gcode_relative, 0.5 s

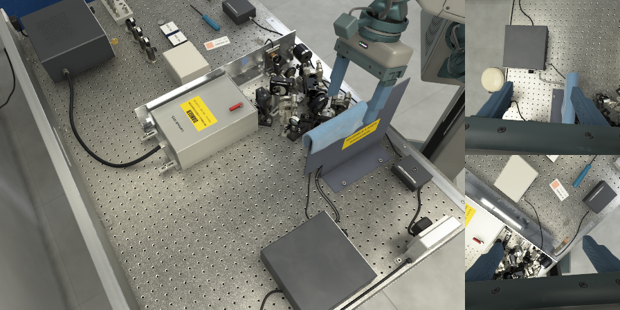R 717 55 381, 0 0 -100, 0 -100 0, 110. L 349 496 394, 12 36 -93, 70 -70 -18, 80. Camera 411 952 925, 18 -50 -85, -97 -24 -7

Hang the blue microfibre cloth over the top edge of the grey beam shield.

M2
